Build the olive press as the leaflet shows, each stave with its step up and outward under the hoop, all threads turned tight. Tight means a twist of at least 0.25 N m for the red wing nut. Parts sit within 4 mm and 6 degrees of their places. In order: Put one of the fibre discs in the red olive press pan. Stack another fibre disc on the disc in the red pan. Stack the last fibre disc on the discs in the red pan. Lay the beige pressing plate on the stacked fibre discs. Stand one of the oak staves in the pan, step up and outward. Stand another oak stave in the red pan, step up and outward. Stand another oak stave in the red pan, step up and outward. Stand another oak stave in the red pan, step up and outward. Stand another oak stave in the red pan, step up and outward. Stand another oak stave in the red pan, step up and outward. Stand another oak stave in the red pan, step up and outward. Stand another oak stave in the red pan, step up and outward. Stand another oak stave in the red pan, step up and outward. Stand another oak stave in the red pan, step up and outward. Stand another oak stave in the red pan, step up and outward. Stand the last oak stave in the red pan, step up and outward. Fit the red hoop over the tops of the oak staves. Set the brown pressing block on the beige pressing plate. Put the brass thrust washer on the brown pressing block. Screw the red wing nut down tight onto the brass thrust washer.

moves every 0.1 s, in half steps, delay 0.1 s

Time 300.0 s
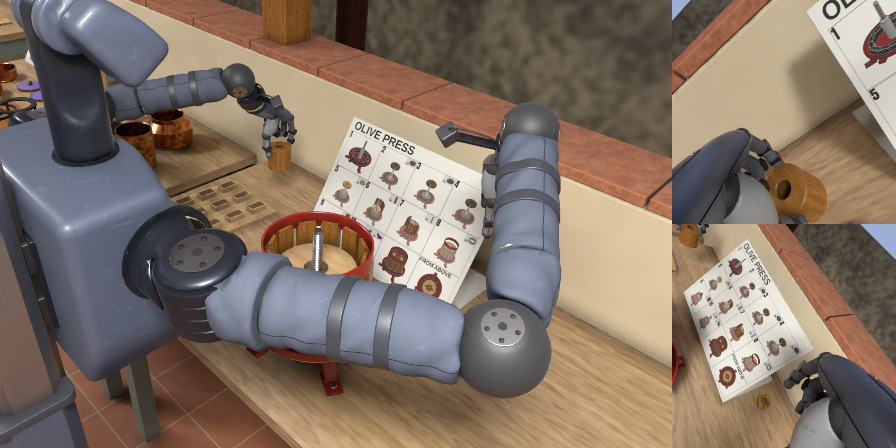C533 R570626450500600500519500598049t515503624i515591625m506544574r490540566l479539559e548604354 L480663575500600501432501427032t515486624i515420625m506456565r490459558l479459552e383628545

L528444371498514500500m500499498r499499499l500499499e534484506
L528444371498514501500e546482506
L530444371498514501500e558482505
L530446371498514500500r500498499
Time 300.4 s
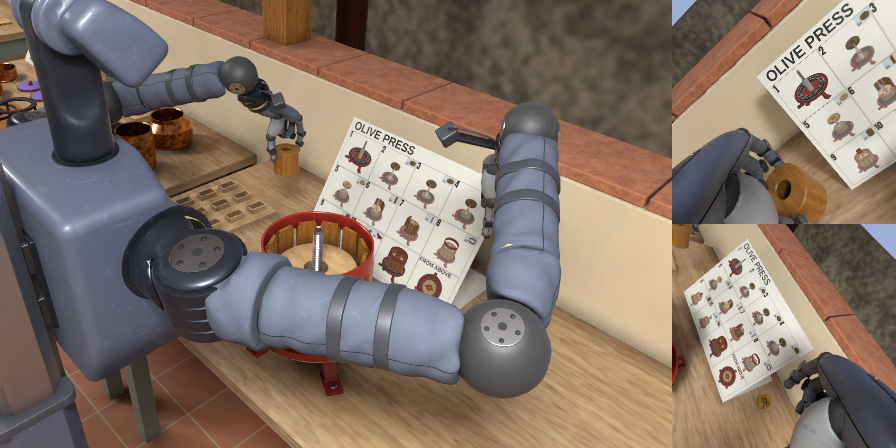C533 R570626450500600500519500598049t515503624i515591625m506544574r490540566l479539559e548604354 L485651548500600501425501434033t515486624i515420625m506455563r490459556l478458551e390625547

L530450369500512500500
L528452369500512502500
L528454369500514502500e600470484
L528456369498514500500e595440479
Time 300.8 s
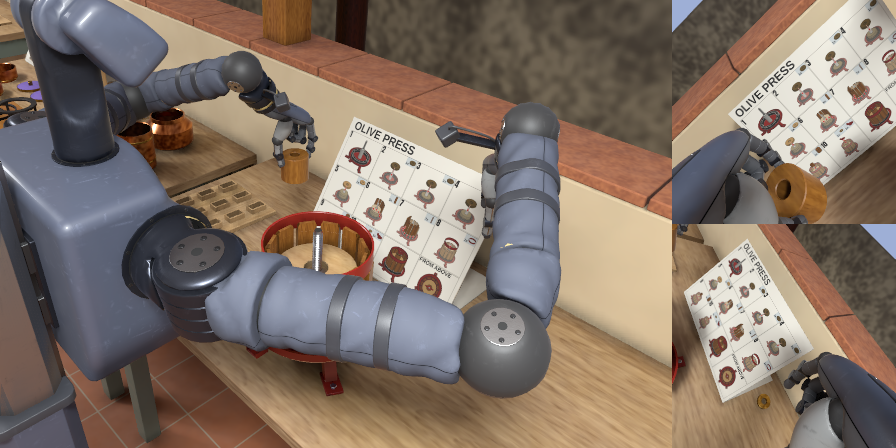C533 R570626450500600500519500598049t515503624i515591625m506544574r490540566l479539559e548604354 L491640520500600501419500441033t515486624i515420625m506455563r490457556l478458551e407621546

Re500502500 L529460367498514500500e588414475
L527464367500512500500e586402466
L529470367500512500500e589410451
L528476369498514500500e586422440
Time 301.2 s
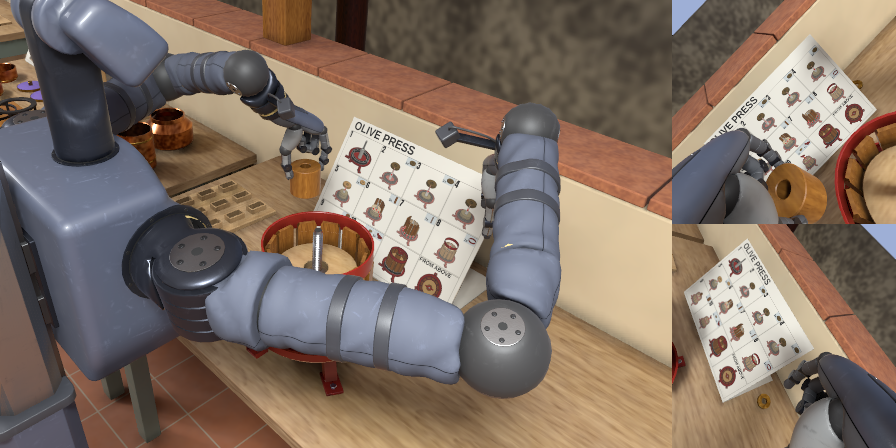C533 R570626450500600500519500598049t515503624i515591625m506544574r490540566l479539559e548604354 L497632492500600501414501449033t515486624i515420625m506455563r490457556l478458551e427605540

L525486383498512500500e572430439
L520496404498510500500e556444443
L512508441e535474463
L504514472
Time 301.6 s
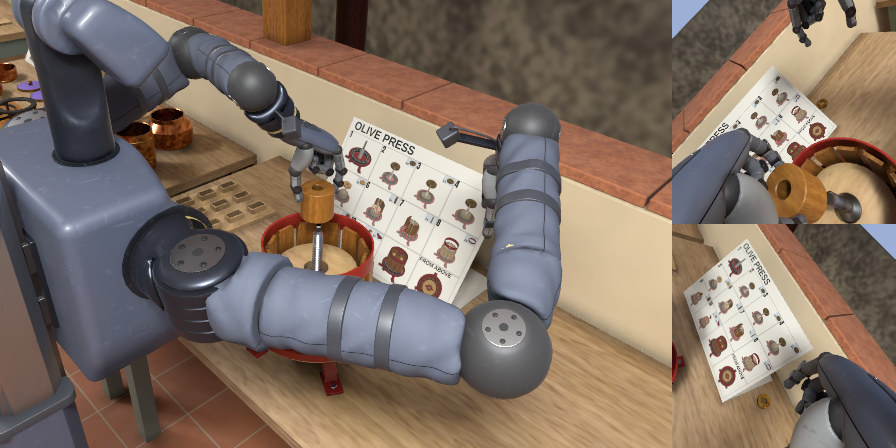C533 R570626450500600500520500598049t515503624i515591625m506544574r490540566l479539559e548604354 L503629467500600501410500457033t515486624i515420625m506455563r490457556l478458551e443590528

L499510494500502500500
L500504500
hold
hold
